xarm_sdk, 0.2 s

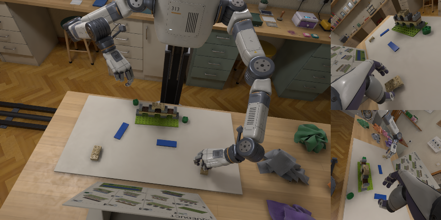R 407 -231 245, 0 1 -100, 58 81 1, 40, tips 15 19 124, 24 74 125, 6 74 125, -10 40 66, -22 39 59. L 665 169 63, 0 0 -100, 9 100 0, 56, tips 15 -11 124, 24 -82 126, 6 -82 125, -10 -40 66, -21 -39 60. Base. Camera 1040 -44 851, -63 1 -78, -9 99 9
right.set_servo_cartesian([406.5, -231.2, 245.1, 179.6, 0.0, 144.2])
right.set_gripper_position(359)
right.move_thumb(15.0, 18.8, 124.4)
right.move_index(23.5, 74.3, 125.2)
right.move_middle(5.9, 74.2, 125.3)
right.move_ring(-9.8, 40.1, 65.8)
right.move_little(-21.6, 39.0, 59.1)
left.set_servo_cartesian([665.0, 169.1, 62.9, -180.0, 0.2, 174.8])
left.set_gripper_position(496)
left.move_thumb(15.1, -11.0, 124.4)
left.move_index(23.6, -81.7, 125.7)
left.move_middle(6.4, -82.3, 125.3)
left.move_ring(-9.9, -40.0, 66.0)
left.move_little(-21.3, -38.9, 59.6)
base.move(0.0, 0.0, 0.0)

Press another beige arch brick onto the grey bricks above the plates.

right.set_servo_cartesian([406.4, -231.1, 245.1, 179.6, -0.1, 144.2])
right.set_gripper_position(357)
right.move_thumb(15.1, 18.9, 124.4)
right.move_index(23.5, 74.4, 125.2)
right.move_middle(5.9, 74.1, 125.3)
right.move_ring(-9.9, 40.0, 65.9)
right.move_little(-21.4, 38.9, 58.6)
left.set_servo_cartesian([664.9, 169.5, 63.2, -180.0, 0.3, 174.9])
left.move_thumb(15.2, -11.0, 124.4)
left.move_index(23.6, -81.9, 125.8)
left.move_middle(6.4, -82.4, 125.3)
left.move_ring(-9.9, -40.0, 66.1)
left.move_little(-21.1, -38.9, 59.6)
base.move(0.0, 0.1, 0.0)
